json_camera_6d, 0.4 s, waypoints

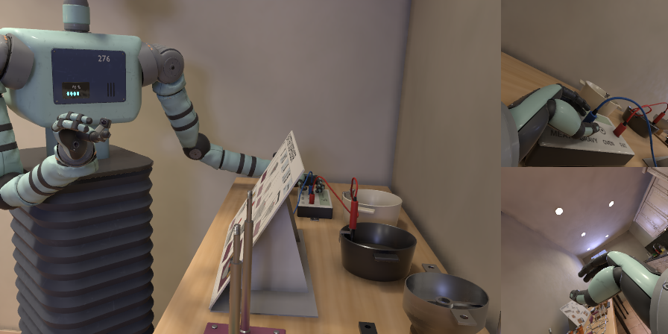R -252 -61 748, 81 3 -58, -53 -38 -76, 26, tips 13 20 104, 18 59 106, 4 59 105. L 187 64 1423, 2 35 -94, -100 3 -1, 25, tips 13 -20 105, 17 -58 105, 4 -57 106. Base. Camera 438, 4 -97 -23
{"right": {"position": [-0.252, -0.061, 0.748], "rotation": [0.241, -0.926, 0.290, -0.533, -0.376, -0.758], "gripper": 0.026, "thumb": [0.013, 0.020, 0.104], "index": [0.018, 0.059, 0.106], "middle": [0.004, 0.059, 0.105]}, "left": {"position": [0.187, 0.064, 1.423], "rotation": [-0.022, -0.935, -0.354, -1.000, 0.027, -0.009], "gripper": 0.025, "thumb": [0.013, -0.020, 0.105], "index": [0.017, -0.058, 0.105], "middle": [0.004, -0.057, 0.106]}, "base": [0.000, 0.000, 0.000]}

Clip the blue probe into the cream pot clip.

{"right": {"position": [-0.251, -0.061, 0.747], "rotation": [0.241, -0.926, 0.291, -0.533, -0.376, -0.758], "gripper": 0.026, "thumb": [0.013, 0.020, 0.104], "index": [0.018, 0.059, 0.106], "middle": [0.004, 0.059, 0.105]}, "left": {"position": [0.184, 0.054, 1.435], "rotation": [-0.026, -0.928, -0.371, -0.999, 0.032, -0.011], "gripper": 0.026, "thumb": [0.013, -0.020, 0.104], "index": [0.017, -0.059, 0.105], "middle": [0.004, -0.059, 0.105]}, "base": [0.000, 0.000, 0.000]}
